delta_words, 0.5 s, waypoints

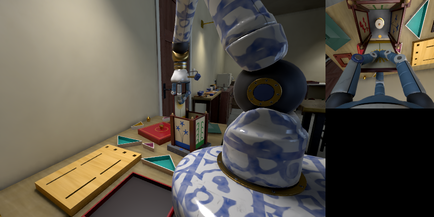R 82 128 688, 0 100 2, -96 1 -27, 0, tips 0 -7 146, 6 3 146, -10 6 146. Base. Camera 364, -1 23 97, 100 3 0

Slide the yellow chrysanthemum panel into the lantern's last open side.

R right 1 down 71 tipaway 0 open 9t500515491i480489485m522487485 B500500500
